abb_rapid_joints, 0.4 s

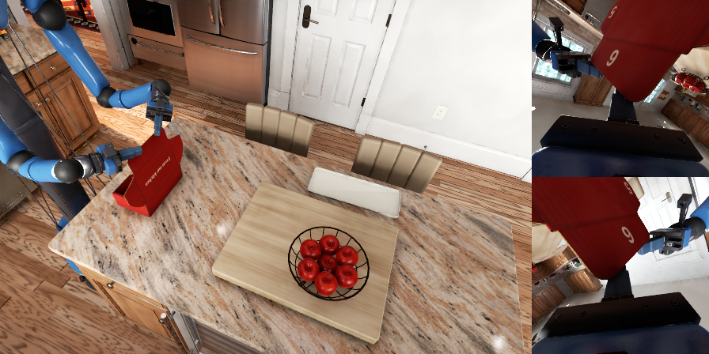R joints 6 14 104 69 -75 -38, 606 -68 315, 48 86 -18, -80 51 32, 0. L joints 4 15 103 69 -75 -38, 607 49 315, 45 -87 -19, 81 49 -32, 0. Torso joints 830. Base. Camera 1301 -685 1123, -22 63 -75, 93 37 4
T_ROB_R: MoveAbsJ [6.0,14.3,103.9,69.4,-75.3,-38.2], vmax, fine, tool0;
T_ROB_R: g_MoveTo 0.0;
T_ROB_L: MoveAbsJ [3.7,15.1,103.0,68.7,-74.8,-37.8], vmax, fine, tool0;
T_ROB_L: g_MoveTo 0.0;
Set_torso [830.5];
Set_base [0.0,0.0,0.0];

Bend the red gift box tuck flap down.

T_ROB_R: MoveAbsJ [6.5,4.7,103.2,83.9,-66.4,-74.2], vmax, fine, tool0;
T_ROB_L: MoveAbsJ [4.2,5.4,102.3,83.6,-65.6,-74.3], vmax, fine, tool0;
Set_base [-0.4,0.0,0.0];
